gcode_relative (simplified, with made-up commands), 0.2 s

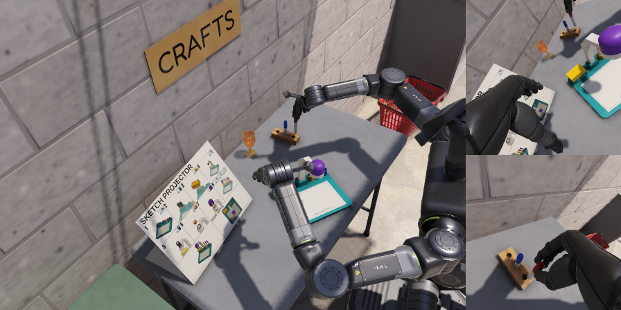R 638 -350 147, 24 8 -97, 33 -94 0, 8, tips 14 32 125, 25 55 126, 6 55 126, -9 40 63, -21 38 55. L 564 142 241, 0 0 -100, -64 77 0, 96, tips 15 12 123, 21 -106 124, 4 -106 125, -13 -107 122, -28 -104 102. Base. Camera 239 937 1277, 35 -62 -70, -91 -40 -10

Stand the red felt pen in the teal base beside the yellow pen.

T1 G91 G1 X-40.7 Y-0.5 Z24.4 A0.0 B-0.1 C1.8 S0.0
